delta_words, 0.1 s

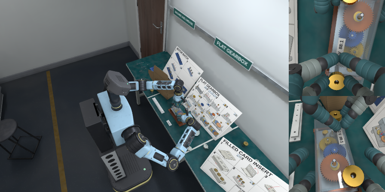R 251 1172 783, -21 58 79, 97 0 26, 72, tips 18 -44 131, 19 44 131, -19 33 132, -19 -35 133. L 232 1159 866, 7 99 -11, -84 0 -54, 0, tips 19 9 128, 19 -5 127, -19 -17 131, -19 17 131. Base. Camera 1259, -3 76 64, 100 4 0

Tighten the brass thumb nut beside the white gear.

R right 0t500500500i500500500m500487498r500513499 L left 11 near 2 cw 38t500499500i500502499m500513495r500486495 B500500500
